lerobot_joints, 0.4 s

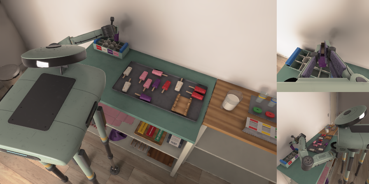R joints -53 103 71 112 -55 -77 112, 861 -22 232, 87 6 -50, 7 -100 0, 9. Torso joints 617. Base. Camera -386 -463 1124, 60 12 -79, 22 -98 2
{"j1.pos": -53.5, "j2.pos": 103.4, "j3.pos": 71.2, "j4.pos": 112.2, "j5.pos": -54.5, "j6.pos": -76.5, "j7.pos": 112.3, "grip.pos": 8, "t1.pos": 616.5, "forward.pos": 0.0, "left.pos": 0.0, "turn_left.pos": 0.0}

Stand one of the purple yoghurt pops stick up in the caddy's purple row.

{"j1.pos": -62.9, "j2.pos": 90.1, "j3.pos": 74.5, "j4.pos": 114.8, "j5.pos": -41.8, "j6.pos": -50.6, "j7.pos": 124.3, "grip.pos": 6, "t1.pos": 616.7, "forward.pos": 0.0, "left.pos": -0.1, "turn_left.pos": 0.0}
